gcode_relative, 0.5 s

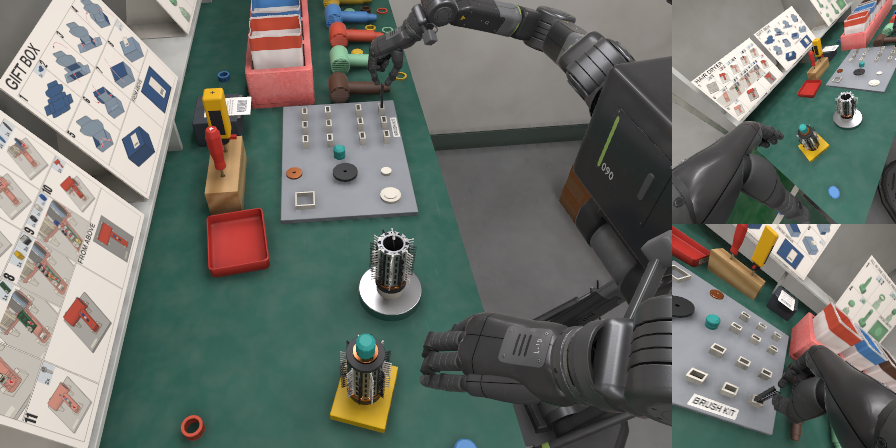R 357 -554 110, 8 -2 -100, 96 -26 8, 3, tips 15 33 124, 16 59 126, 7 43 74, -10 40 66, -21 39 59. L 465 337 334, -11 -14 -98, -80 60 0, 96, tips 15 12 123, 21 -106 124, 4 -106 125, -13 -107 122, -28 -104 102. Base. Camera 654 557 840, -10 -67 -74, -98 18 -3

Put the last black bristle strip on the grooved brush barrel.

T1 G91 G1 X-0.5 Y0.1 Z-5.8 A0.0 B0.0 C0.0 S0.0
T1 M100 (thumb) 0.2 5.2 0.1
T1 M100 (index) 0.7 -5.1 -0.8
